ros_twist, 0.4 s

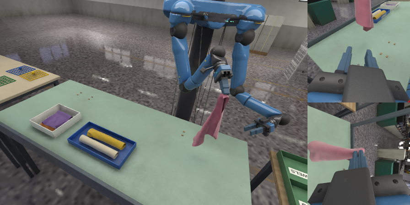R 520 0 477, 81 11 -57, 58 -6 81, 2. L 497 240 223, 29 -92 -26, -94 -21 -28, 35. Base. Camera 1142 -345 824, -81 1 -58, -4 100 8

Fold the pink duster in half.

right_twist: {linear: {x: 0.000, y: 0.001, z: 0.000}, angular: {x: 0.00, y: 0.00, z: 0.00}}
right_gripper: {position: 0.000}
left_twist: {linear: {x: 0.000, y: 0.000, z: 0.000}, angular: {x: 0.00, y: 0.00, z: 0.00}}
left_gripper: {position: 0.035}
cmd_vel: {linear: {x: -0.023, y: -0.102}, angular: {z: -0.126}}
